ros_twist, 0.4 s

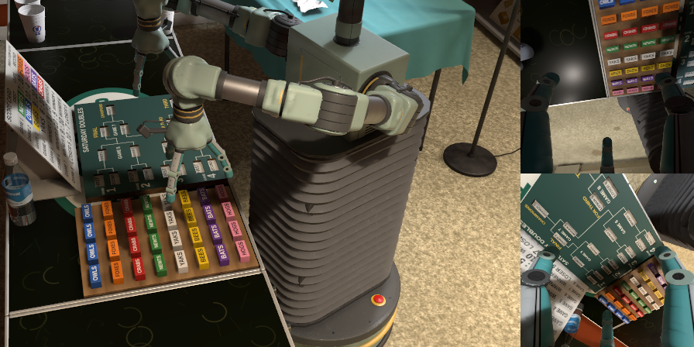R 404 -330 969, 0 0 -100, 0 100 0, 142, tips 0 -82 147, 71 41 147, -71 41 147. L 569 125 1017, 0 0 -100, 0 -100 0, 142, tips 0 82 147, 71 -41 147, -71 -41 147. Base. Camera 1145 1084 1928, -48 -61 -63, -80 59 5

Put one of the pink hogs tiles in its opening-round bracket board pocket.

right_twist: {linear: {x: 0.000, y: 0.001, z: 0.002}, angular: {x: 0.00, y: 0.00, z: 0.00}}
right_gripper: {position: 0.123}
right_thumb: {thumb_x: 0.000, thumb_y: 0.033, thumb_z: 0.000}
right_index: {index_x: -0.028, index_y: -0.017, index_z: 0.001}
right_middle: {middle_x: 0.028, middle_y: -0.017, middle_z: 0.001}
left_twist: {linear: {x: -0.001, y: 0.000, z: 0.000}, angular: {x: 0.00, y: 0.00, z: 0.00}}
left_gripper: {position: 0.142}
left_thumb: {thumb_x: 0.000, thumb_y: 0.000, thumb_z: 0.000}
left_index: {index_x: 0.000, index_y: 0.000, index_z: 0.000}
left_middle: {middle_x: 0.000, middle_y: 0.000, middle_z: 0.000}
cmd_vel: {linear: {x: 0.000, y: 0.000}, angular: {z: 0.000}}
